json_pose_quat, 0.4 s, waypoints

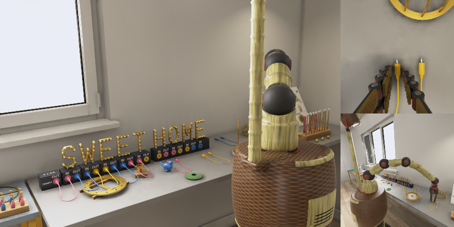R 557 -563 29, 5 0 -100, 6 -100 0, 23. Base. Camera -816 1037 671, 82 -52 -22, -54 -84 -3
{"arm": {"position": [0.557, -0.563, 0.029], "rotation": [0.000, -0.999, -0.031, -0.025], "gripper": 0.023}, "base": [0.000, 0.000, 0.000]}

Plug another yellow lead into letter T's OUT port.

{"arm": {"position": [0.556, -0.563, 0.019], "rotation": [0.000, -0.999, -0.032, -0.026], "gripper": 0.022}}
